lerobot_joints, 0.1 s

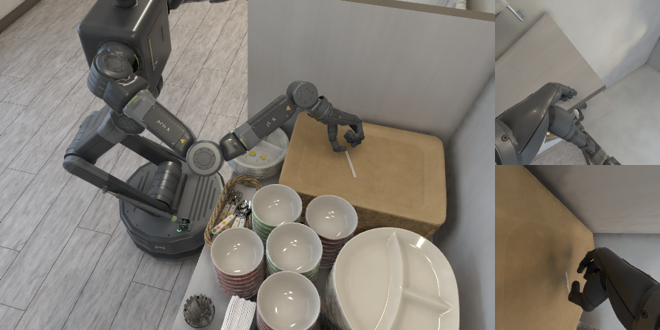R joints 64 25 -44 81 16 -73 -13, 690 -234 180, 38 -58 -72, 84 54 1, 8, tips 18 30 107, 18 64 108, 6 43 74, -10 40 66, -21 39 60. L joints 53 56 -29 131 114 -30 70, 345 55 442, -38 -92 7, -93 37 -4, 96, tips 15 12 123, 21 -106 124, 4 -106 125, -13 -107 122, -28 -104 102. Torso joints 256. Camera 492 -954 983, -8 61 -78, 99 13 0
{"right_j1.pos": 63.6, "right_j2.pos": 24.8, "right_j3.pos": -44.1, "right_j4.pos": 81.5, "right_j5.pos": 16.2, "right_j6.pos": -73.4, "right_j7.pos": -12.8, "right_grip.pos": 9, "right_thumb_x.pos": 17.7, "right_thumb_y.pos": 30.2, "right_thumb_z.pos": 106.6, "right_index_x.pos": 18.2, "right_index_y.pos": 63.8, "right_index_z.pos": 108.2, "right_middle_x.pos": 6.4, "right_middle_y.pos": 43.3, "right_middle_z.pos": 74.0, "right_ring_x.pos": -9.8, "right_ring_y.pos": 40.3, "right_ring_z.pos": 66.1, "right_little_x.pos": -21.2, "right_little_y.pos": 39.1, "right_little_z.pos": 59.6, "left_j1.pos": 52.9, "left_j2.pos": 56.4, "left_j3.pos": -29.2, "left_j4.pos": 131.4, "left_j5.pos": 113.7, "left_j6.pos": -30.1, "left_j7.pos": 69.6, "left_grip.pos": 100, "left_thumb_x.pos": 15.0, "left_thumb_y.pos": 11.9, "left_thumb_z.pos": 123.1, "left_index_x.pos": 21.1, "left_index_y.pos": -105.6, "left_index_z.pos": 124.2, "left_middle_x.pos": 4.0, "left_middle_y.pos": -106.2, "left_middle_z.pos": 125.3, "left_ring_x.pos": -12.6, "left_ring_y.pos": -106.9, "left_ring_z.pos": 121.5, "left_little_x.pos": -28.2, "left_little_y.pos": -104.4, "left_little_z.pos": 102.2, "t1.pos": 255.9}

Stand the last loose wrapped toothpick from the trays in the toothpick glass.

{"right_j1.pos": 62.6, "right_j2.pos": 25.1, "right_j3.pos": -44.5, "right_j4.pos": 81.3, "right_j5.pos": 15.6, "right_j6.pos": -72.0, "right_j7.pos": -12.9, "right_grip.pos": 9, "right_thumb_x.pos": 17.7, "right_thumb_y.pos": 30.3, "right_thumb_z.pos": 106.6, "right_index_x.pos": 18.1, "right_index_y.pos": 63.8, "right_index_z.pos": 108.2, "right_middle_x.pos": 6.4, "right_middle_y.pos": 43.3, "right_middle_z.pos": 74.1, "right_ring_x.pos": -9.8, "right_ring_y.pos": 40.3, "right_ring_z.pos": 66.2, "right_little_x.pos": -21.7, "right_little_y.pos": 39.2, "right_little_z.pos": 59.1, "left_j1.pos": 52.9, "left_j2.pos": 56.4, "left_j3.pos": -29.2, "left_j4.pos": 131.4, "left_j5.pos": 113.7, "left_j6.pos": -30.1, "left_j7.pos": 69.6, "left_grip.pos": 100, "left_thumb_x.pos": 15.0, "left_thumb_y.pos": 11.9, "left_thumb_z.pos": 123.1, "left_index_x.pos": 21.1, "left_index_y.pos": -105.6, "left_index_z.pos": 124.2, "left_middle_x.pos": 4.0, "left_middle_y.pos": -106.2, "left_middle_z.pos": 125.3, "left_ring_x.pos": -12.6, "left_ring_y.pos": -106.9, "left_ring_z.pos": 121.5, "left_little_x.pos": -28.2, "left_little_y.pos": -104.4, "left_little_z.pos": 102.2, "t1.pos": 255.9}
